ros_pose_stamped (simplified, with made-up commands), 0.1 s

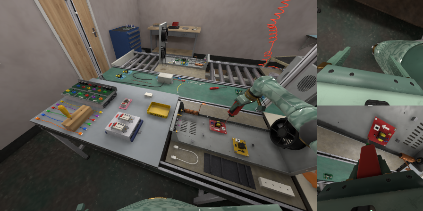R 570 -508 983, 22 7 -97, -29 96 0, 42. L 111 326 673, 37 -11 -92, -26 -97 1, 110. Base. Head -2 45. Camera 117 -2 1472, 71 -2 -71, -3 -100 0
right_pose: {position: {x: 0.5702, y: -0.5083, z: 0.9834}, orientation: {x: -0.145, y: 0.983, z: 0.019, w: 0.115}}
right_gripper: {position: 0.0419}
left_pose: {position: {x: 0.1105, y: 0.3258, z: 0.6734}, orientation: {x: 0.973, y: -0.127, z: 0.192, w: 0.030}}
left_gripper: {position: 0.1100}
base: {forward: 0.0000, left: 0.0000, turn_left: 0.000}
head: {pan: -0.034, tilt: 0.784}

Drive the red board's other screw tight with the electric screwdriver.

right_pose: {position: {x: 0.5704, y: -0.5083, z: 0.9752}, orientation: {x: -0.145, y: 0.982, z: 0.021, w: 0.115}}
right_gripper: {position: 0.0014}
left_pose: {position: {x: 0.1112, y: 0.3253, z: 0.6737}, orientation: {x: 0.973, y: -0.127, z: 0.192, w: 0.030}}
base: {forward: 0.0000, left: -0.0001, turn_left: 0.000}
